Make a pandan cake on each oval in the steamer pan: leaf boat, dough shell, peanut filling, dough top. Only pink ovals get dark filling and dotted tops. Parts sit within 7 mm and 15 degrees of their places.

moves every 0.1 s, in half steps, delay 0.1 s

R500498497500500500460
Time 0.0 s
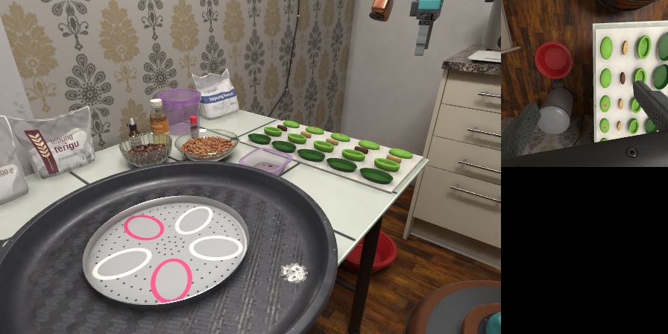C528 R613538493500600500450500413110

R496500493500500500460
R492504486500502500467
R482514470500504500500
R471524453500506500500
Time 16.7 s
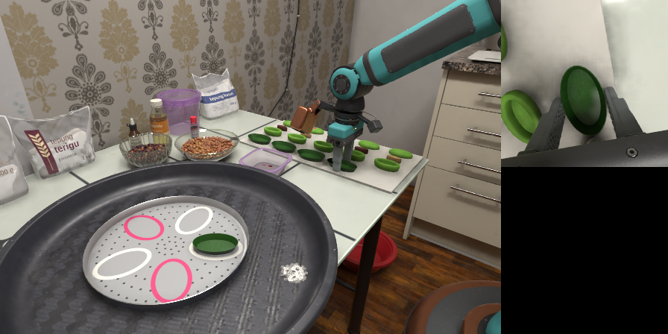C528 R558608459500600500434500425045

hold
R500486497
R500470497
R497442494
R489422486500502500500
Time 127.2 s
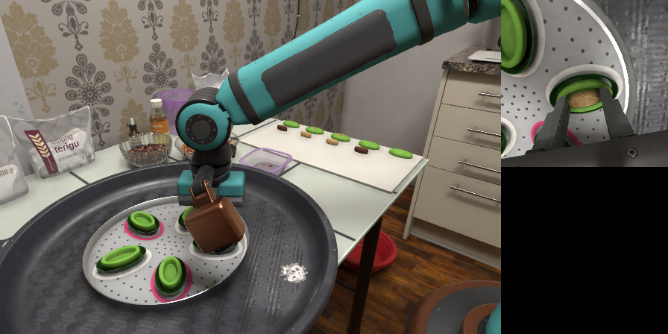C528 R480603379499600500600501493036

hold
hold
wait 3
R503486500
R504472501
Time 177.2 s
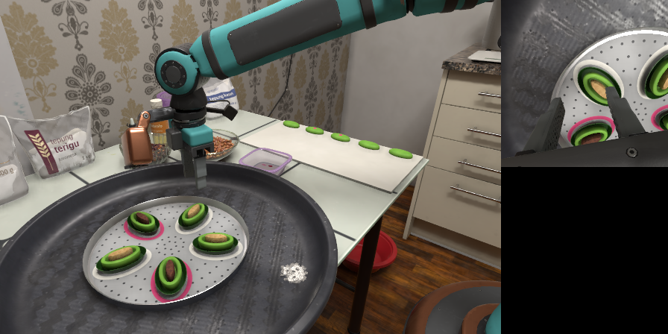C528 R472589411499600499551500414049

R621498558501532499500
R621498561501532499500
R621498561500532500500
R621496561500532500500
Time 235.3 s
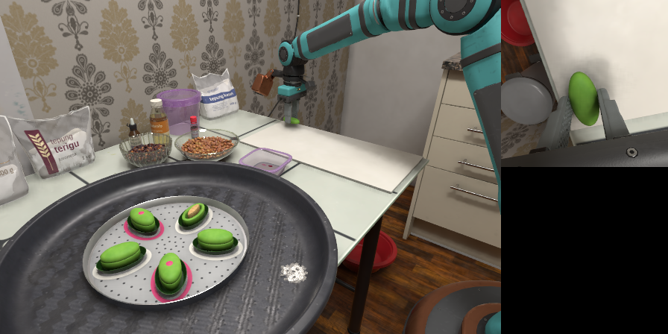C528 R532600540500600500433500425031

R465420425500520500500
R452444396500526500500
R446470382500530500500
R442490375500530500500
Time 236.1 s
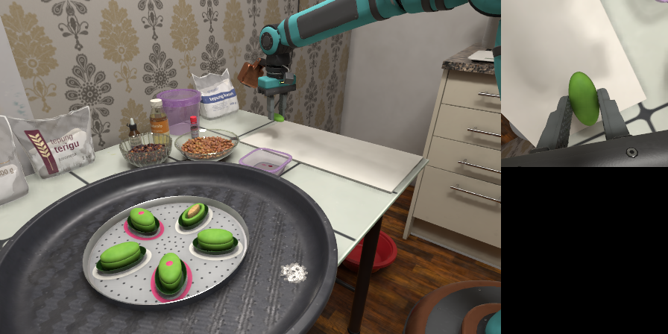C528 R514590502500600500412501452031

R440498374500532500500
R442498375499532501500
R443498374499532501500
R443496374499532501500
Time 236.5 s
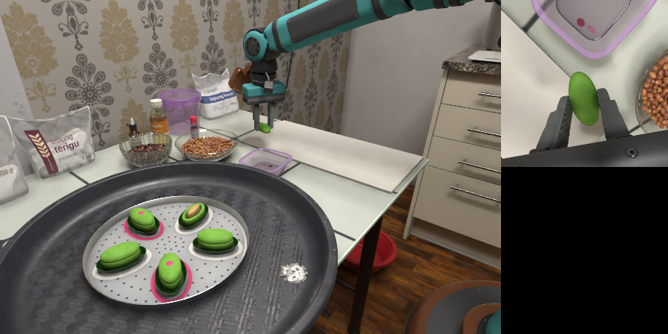C528 R503590480500600500404500470031

R442496375500532500500
R442496375500530500500
R442498375500530500500
R443498374499532501500
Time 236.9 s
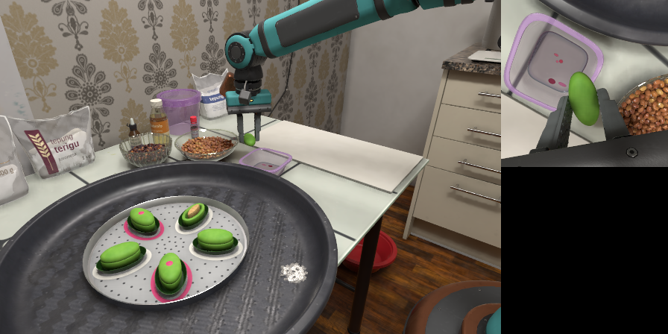C528 R493590458501600501401501489031

R442496375499532501500
R443496374499532501500
R442498375499532501500
R445498375499532501500
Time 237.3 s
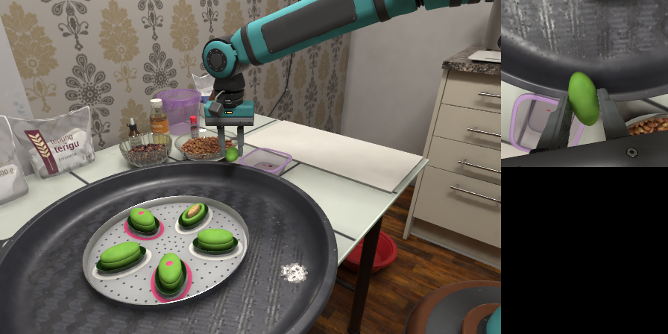C528 R482590436500600501400500509031

R443498376500532500500
R443502376500530500500
R443508379499530501500
R452516393499526501500
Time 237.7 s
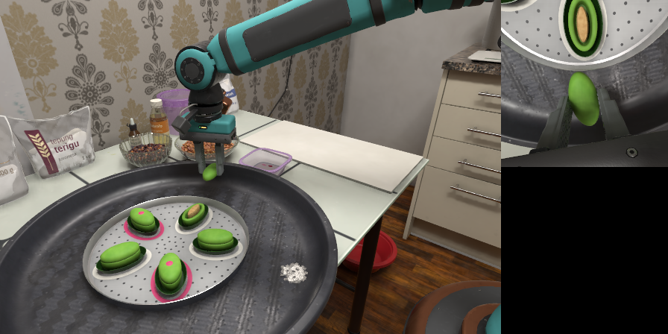C528 R472590414500600501404500528031

R461520412497522500500
R474524442497516500500
R486522469
R496516487
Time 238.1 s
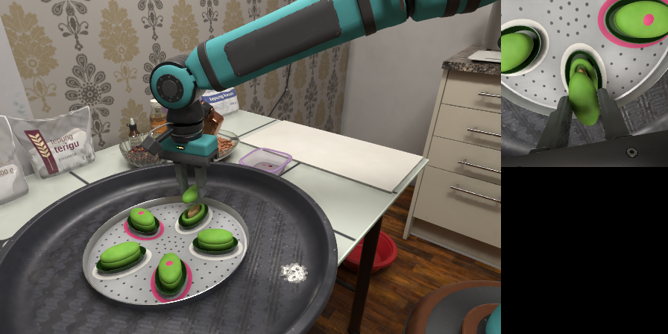C528 R466595402501600500408500539031

hold
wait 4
R503496503
R504496504
hold
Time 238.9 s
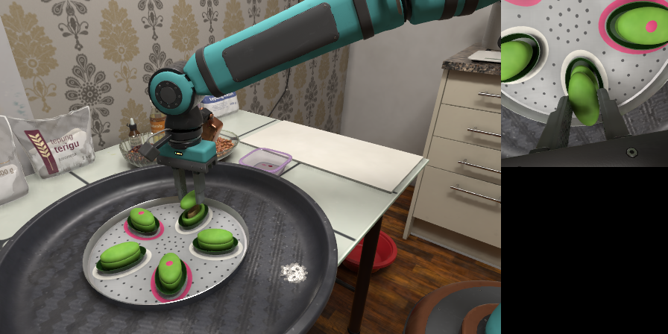C528 R466596401500600500408500539031

hold
hold
R501510501501502501500
R501522501
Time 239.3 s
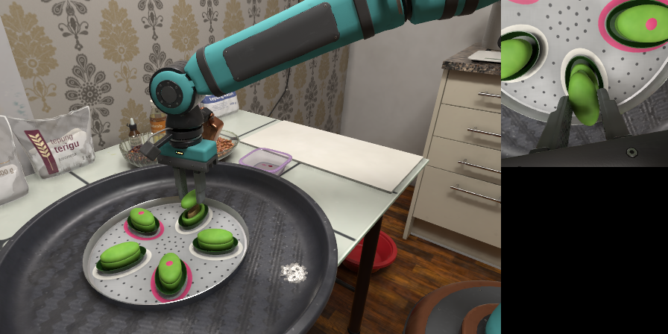C528 R466596401500600500408500539031

R501530501
R501528501
R503522500
R503514500
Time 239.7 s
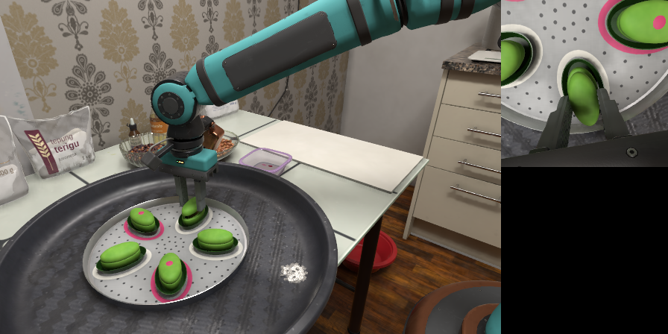C528 R466602402500600500408500540031

R503506500
R501500501500500500518
hold
hold
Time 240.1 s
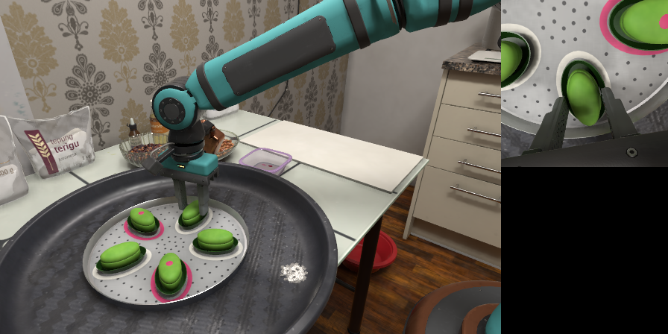C528 R466603402500600500408500540049

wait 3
R503488500
R503476500
R503452500
R503430503
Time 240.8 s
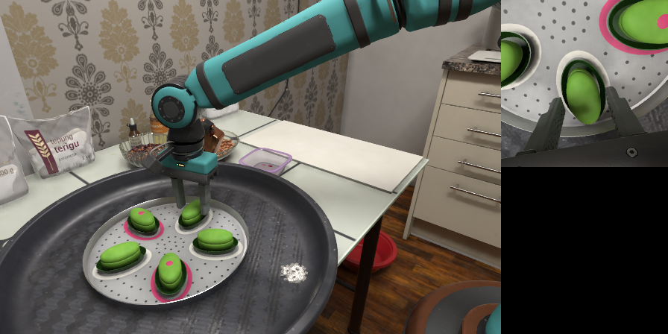C528 R466601402500600500408500540049

R513410513
R522398529
R539402548
R552412567500500500540
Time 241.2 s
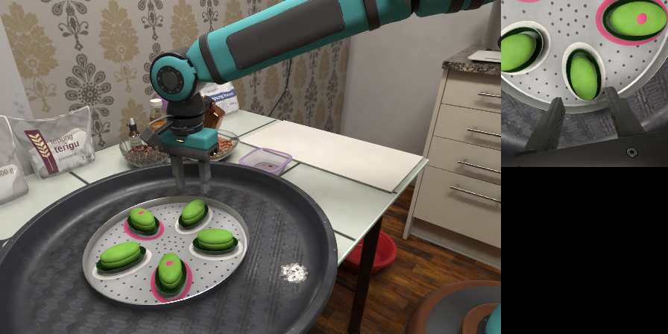C528 R468585404500600500408500540049

R564432580500500500540
R570446588500500500540
R573458591500500500539
R575466594
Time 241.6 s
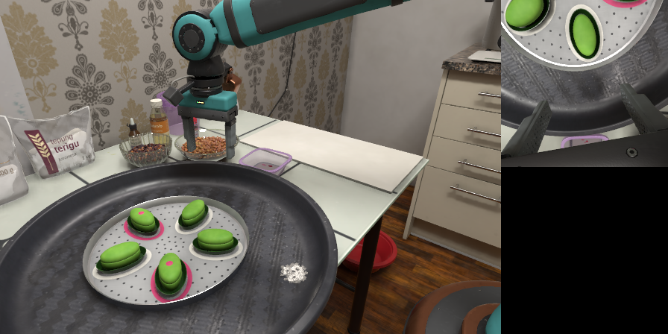C528 R479574418500600500408500540099

R575474594
R573480591
R564486583
R553490568
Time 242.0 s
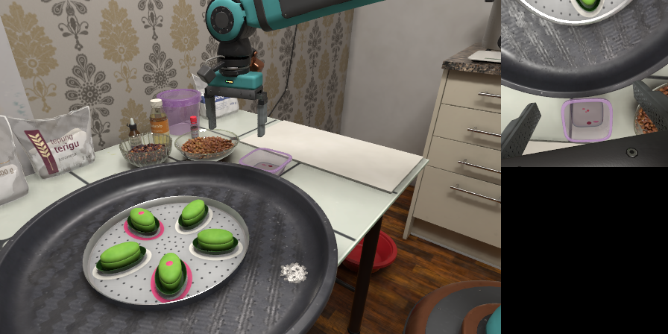C528 R492569435500600500408500540110

R539494548
R527496530
hold
hold
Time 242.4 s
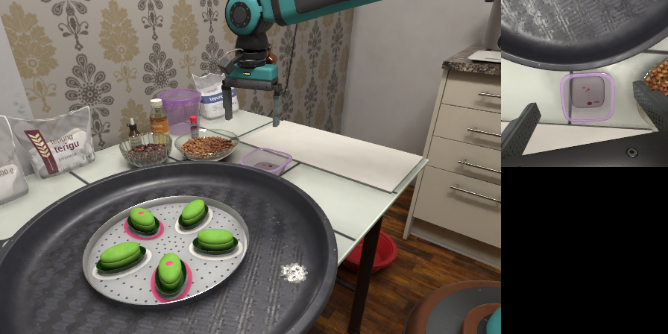C528 R498569443500600500408500540110

hold
R501496499
hold
hold
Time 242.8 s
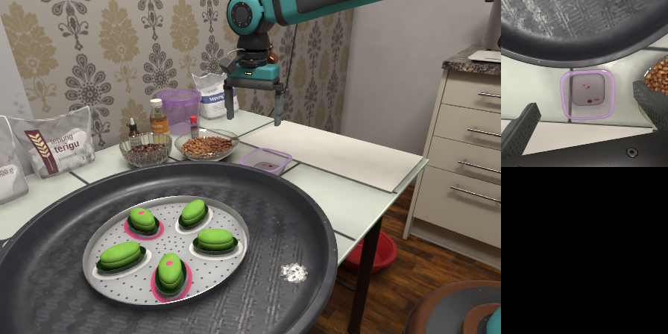C528 R498569443500600500408500540110

hold
hold
hold
hold
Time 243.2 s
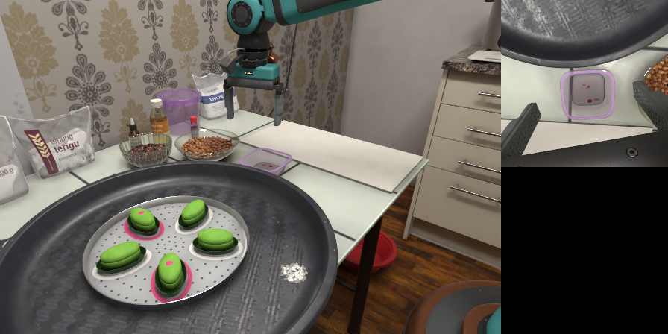C528 R498568443500600500408500540110

hold
hold
hold
hold
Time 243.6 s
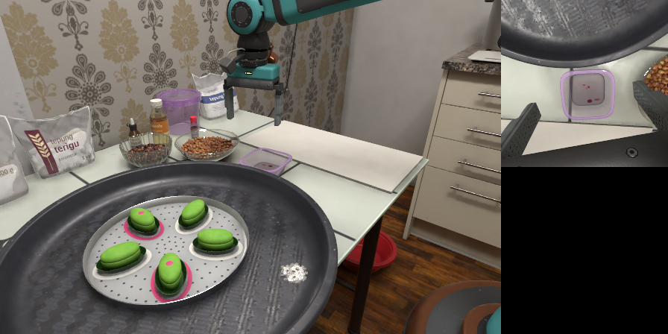C528 R498568443500600500408500540110

done
